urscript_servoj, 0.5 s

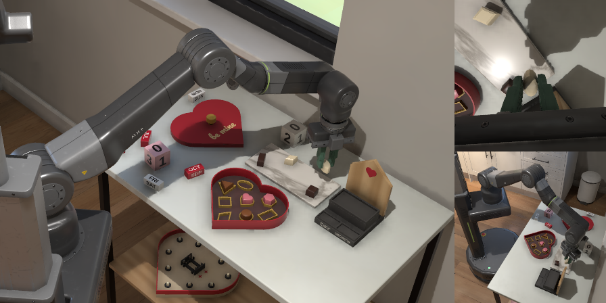R joints 58 70 36 0 74 -75, 389 -646 81, 0 0 -100, 30 -95 0, 20. Torso joints 463. Base. Camera -1076 -381 1360, 76 -1 -65, 4 -100 6
servoj([1.0091, 1.2252, 0.6309, -0.0021, 1.2829, -1.3154])
rq_move(209)
set_torso([0.463])
set_base([0.000, 0.000, 0.0000])

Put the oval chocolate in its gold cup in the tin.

servoj([0.9557, 1.0296, 1.0180, -0.0028, 1.0907, -1.6152])
rq_move(222)
